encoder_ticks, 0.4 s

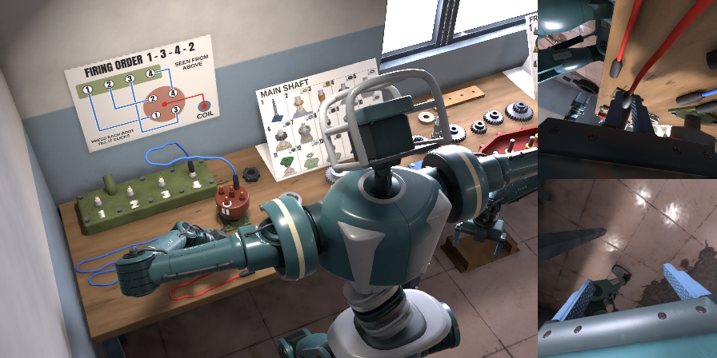R joints 48 101 -114 124 -135 35 -90, 137 -431 695, 0 0 -100, -70 -71 0, 110. L joints 86 84 -123 115 -50 43 -79, 307 256 805, 0 -71 -70, 97 18 -19, 15. Torso joints 360. Base. Camera -785 543 2211, 67 -24 -70, -37 -93 -3
2599,3196,746,3464,516,2451,1024,110,3023,3007,648,3356,1478,2533,1154,15,360,0,0,2048

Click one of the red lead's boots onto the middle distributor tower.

2599,3196,746,3464,516,2451,1024,110,3000,3041,663,3332,1667,2563,1245,0,360,0,0,2048
